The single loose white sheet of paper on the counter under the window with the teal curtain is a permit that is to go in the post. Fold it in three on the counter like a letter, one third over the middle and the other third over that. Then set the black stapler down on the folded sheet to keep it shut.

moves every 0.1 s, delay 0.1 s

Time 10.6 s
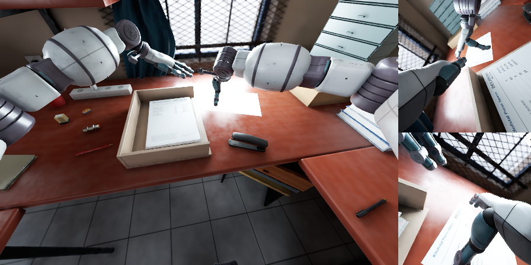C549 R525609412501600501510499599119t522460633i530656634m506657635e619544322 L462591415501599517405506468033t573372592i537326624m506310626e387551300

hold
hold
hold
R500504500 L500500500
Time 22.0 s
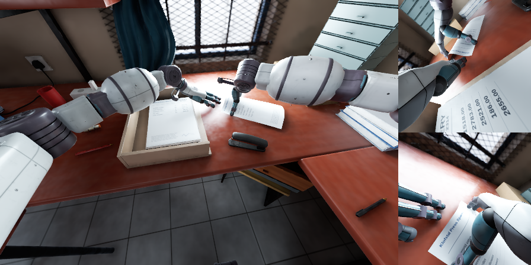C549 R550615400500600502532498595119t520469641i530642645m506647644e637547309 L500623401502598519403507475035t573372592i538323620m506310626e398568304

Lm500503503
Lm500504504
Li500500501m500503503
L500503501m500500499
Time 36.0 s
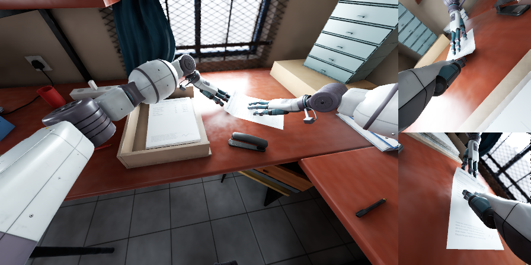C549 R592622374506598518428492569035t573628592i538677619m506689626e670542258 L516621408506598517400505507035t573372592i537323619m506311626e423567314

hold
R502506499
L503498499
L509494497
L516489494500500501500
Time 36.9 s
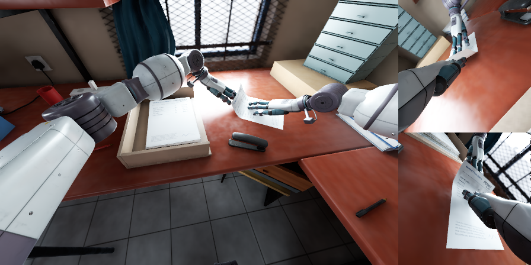C549 R592623374505598518428491569036t573628592i538677619m506690625e670542258 L525615404503598518400502506035t573372592i537323619m506311626e424564315

L525489486501496503500e504486504
L527492486502497504500
Ri500496504 L527493488502498505500
L520498491502499504500
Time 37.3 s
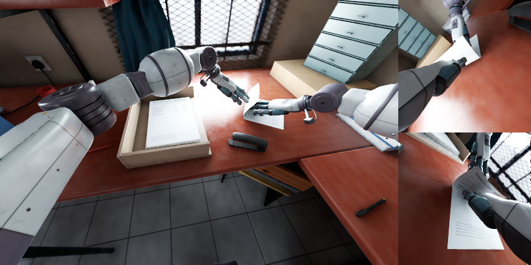C549 R592623374505598518428491569036t573628592i538677619m506690625e671542258 L533611399497598520400497501035t573372592i537323619m506311626e426558317

L507502497501500503500
Rm502494506 L497507502501500502500
R501505499 L495508503501500502500
R502502499i500497504 L497507502
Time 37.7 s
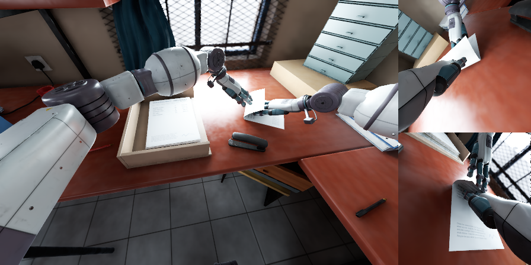C549 R592623374505598518428491569035t573628592i538677619m506690626e671542258 L537611397492597522400492500035t573372592i537323619m506311626e429556317

R503498498
R508493496 L503502500500500501500
R515490493m501496505 L506501498500500502500
R526490489i500501499m500498503 L509504496501500503500
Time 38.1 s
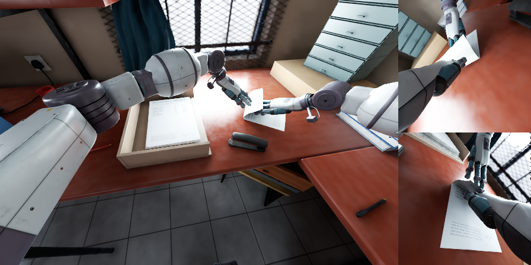C549 R594620373507598516428494569032t573628592i538674623m508686630e671541256 L537613397490597522400490500035t573372592i537323619m506311626e429556317

R535491486i500503497m499503497 L511508495502500504500
R538493485m499504495 L509512496502500504500
R536495485m499504495 L506512498501500503500e508498502
R530492487i500500499 L502509500
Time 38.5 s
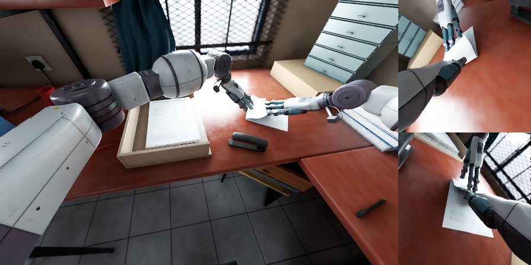C549 R607617368508598516428495569035t573628592i538677620m507688628e673539247 L541616396486596524401485499035t573372592i537322619m506310625e433556318

R525486490 L500507500
R516480495 L499506500500501502500i501502502
R507477499 L500505500m501501502
R500479501 Lm501502503
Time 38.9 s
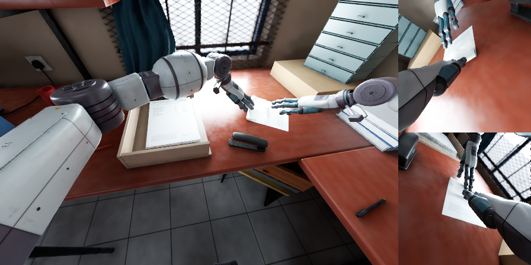C549 R616611364508598516428495569035t573628592i538677619m507689626e675536238 L541617396487596525401487500036t573372592i536321617m505309624e433556318

R500484501 Li502503503
R501491500 Li503503503
Li503503504m501503504
hold
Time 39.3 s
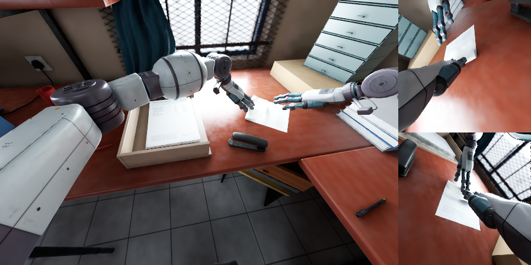C549 R616605364508598515428495569035t573628592i538677619m507689626e675536237 L541617396487596525401487500036t573372592i536322618m506309624e433556318

Li503503504m501503504
Lm501504504
hold
Li503503504
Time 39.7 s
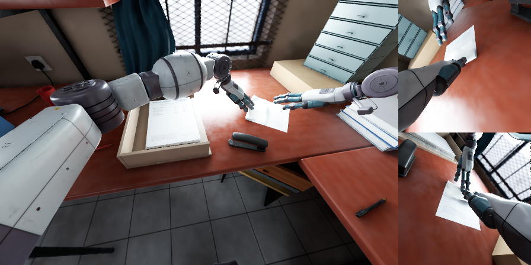C549 R616605364508598515428495569035t573628592i538677619m507689626e675536237 L541617396488596525401488500036t573372592i537322619m506310625e433556318

R500501502
hold
R500501501 L500505500500500504500i503503503
Lm502503503
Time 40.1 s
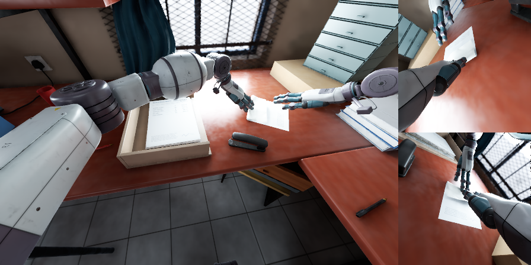C549 R616605364508598515428495569035t573628592i538677619m507689626e675536237 L541616396488596525401488500035t573372592i537322619m506310626e433556318

Li503503503
Li503504503
R498501501
R492500503500501500500
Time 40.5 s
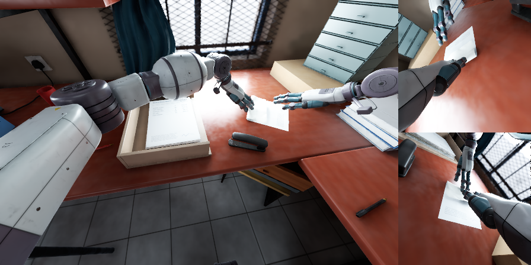C549 R616605364508598515428495569035t573628592i538677619m507689626e675536237 L542616396488596525401488499035t573372592i538323619m507311626e433556318

R485502505500502501500
R480509507501502501500 L498505500m500502503
R480519507
R486527505500501500500 Li502502503
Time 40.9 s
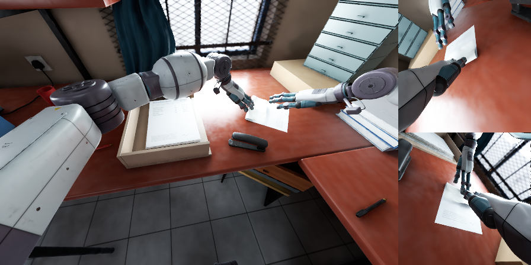C549 R610607366508598516430494571035t573628592i538677619m506689626e675536240 L541616396488596525401488499035t573372592i538323619m507310626e433556318

R494531503
R499530501 L500505500
R501526500
R500519500 Li502503504m500503503
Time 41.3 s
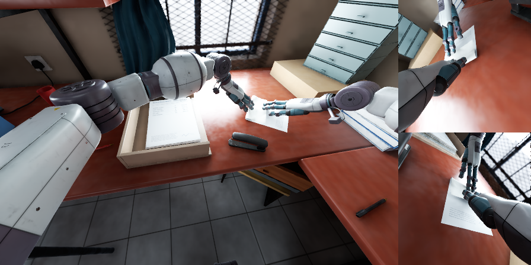C549 R608619367508599515430495572035t573628592i538677619m506689626e674538245 L541616396488596525401488499035t573372592i538323619m507310626e432556318

R500513501 L500503500
L500494501501501506500m499503503
L502485505501502508500i502502502
L505477514502502508500m500501501
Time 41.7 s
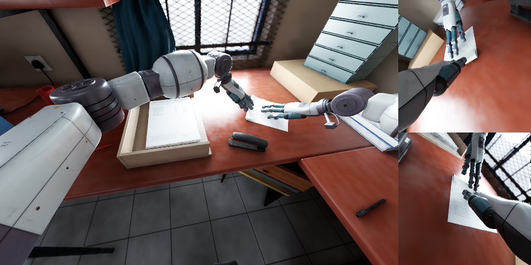C549 R608622367507598516430493572036t573628592i538678618m506691624e674539246 L541615396487596525401486500034t573372592i538324621m506312627e433555318

Ri500499502 L508475524502502507500i499499499m500498498
R500503499m501498503 L511482534502501506500i498498497
L512494536i498498497m500498498e547488504
R501503500 L509512525501500502500m500499499
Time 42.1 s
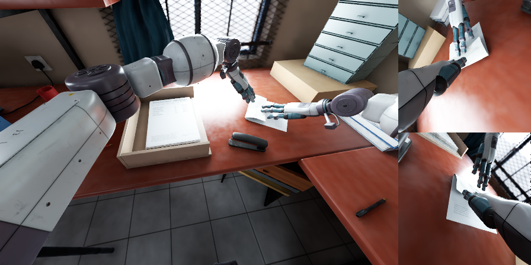C549 R607622367507598517430493571037t573628592i538678618m506691624e674539245 L544606407478593528403477502034t573372592i538324621m506311627e445548321

Ri500498503m501497503 L504522512
L501524503
R500502500i499497503m501497504 L500517502
Ri500499500m501497504 L500510501
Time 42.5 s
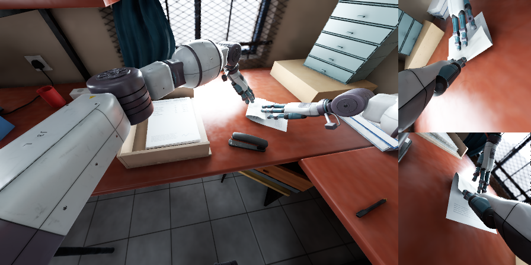C549 R607622367506598517430492571037t573628592i538679619m506690625e674538245 L546612411477593528403476502035t573372592i538323619m506309625e455550320

Ri500499500 L500505500500500501500
Ri500498502 L499495498499500501500m501502502
L496486492499500500500i501500501m501502502
L489484478i501500501e468489501
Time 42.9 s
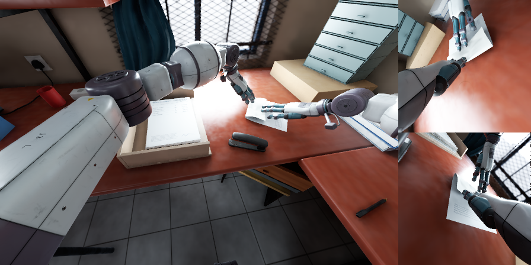C549 R607622367506598517430492571036t573628592i538677619m506690625e674538245 L546612411480594528402478502035t573372592i537323619m506310626e453551320

Rm501496503 L483488464500499501500
R500503499 L480492457
R501503499498500498500 L481495455500500502500
Rm502497503 L481496456e457493493
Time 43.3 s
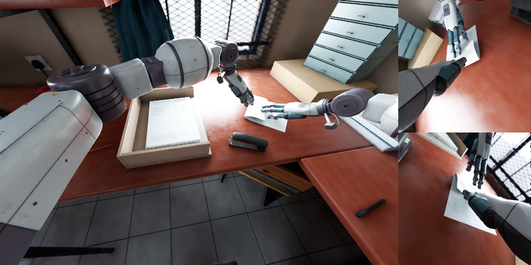C549 R607622367506598517430492571035t573628592i538677619m506689625e674538245 L539607397479593529403477501035t573372592i538323620m506311626e437548320

L483500459e464494493
L487510471499500501500
Rm502498504 L493521482
R501504500 L498523493
